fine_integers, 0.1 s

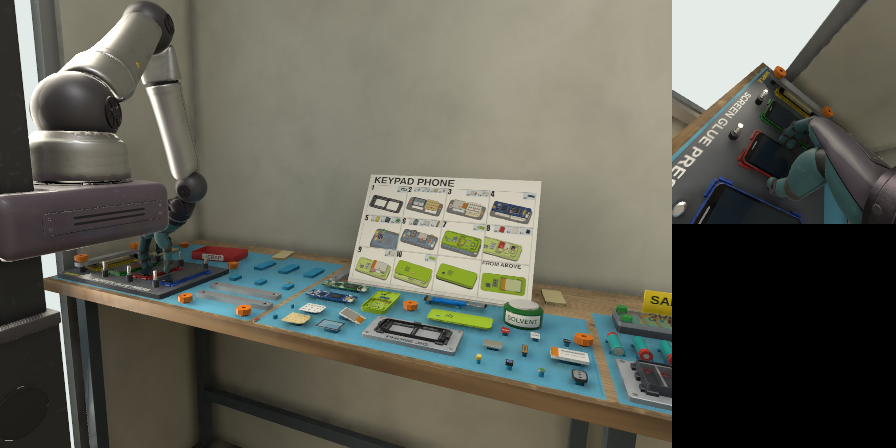R 392 231 831, 0 0 -100, 2 100 0, 54, tips 15 12 125, 24 81 126, 6 81 125, -10 41 60, -22 40 55. Base. Camera -368 -639 1130, 89 43 -17, 44 -90 2
39170,23080,83091,-307,-31404,5,5408,1509,1228,12480,2399,8126,12560,636,8147,12507,-972,4139,6016,-2173,4031,5463,0,0,0

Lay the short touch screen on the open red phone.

39163,23067,83516,-307,-31405,5,5460,1519,1200,12479,2396,8149,12561,631,8183,12510,-972,4139,6216,-2173,4031,5663,-2,-8,0
